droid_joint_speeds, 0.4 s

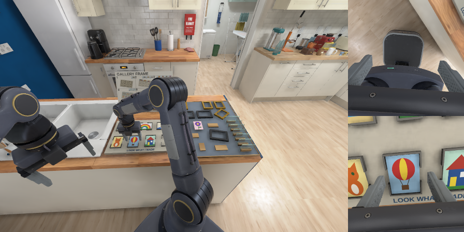R joints -2 32 -7 91 -20 57 54, 502 -264 51, 0 0 -100, -74 -68 0, 70. L joints -48 24 -5 79 -13 91 44, 378 -5 281, 0 0 -100, 0 -100 0, 110. Torso joints 534. Base. Head -50 42. Camera 27 -65 645, 47 -57 -67, -77 -64 0

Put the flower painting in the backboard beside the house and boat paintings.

[0.35, -0.44, -0.08, 0.22, 0.03, 0.07, -0.50, 0.37, 0.00, 0.00, 0.00, 0.00, 0.00, 0.00, 0.00, 0.00, 0.000, 0.000, 0.000, 0.000, 0.00, 0.00]
